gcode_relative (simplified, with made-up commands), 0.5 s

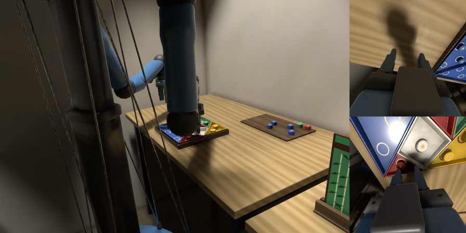R 286 -115 58, 0 0 -100, 85 -52 0, 35. L 541 219 109, 0 0 -100, -43 -90 0, 60. Base. Camera -586 -640 485, 77 55 -33, 55 -83 -9

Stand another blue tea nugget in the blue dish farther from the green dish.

T1 G91 G1 X94.9 Y-93.2 Z6.4 A0.0 B0.0 C-11.3 S35.3
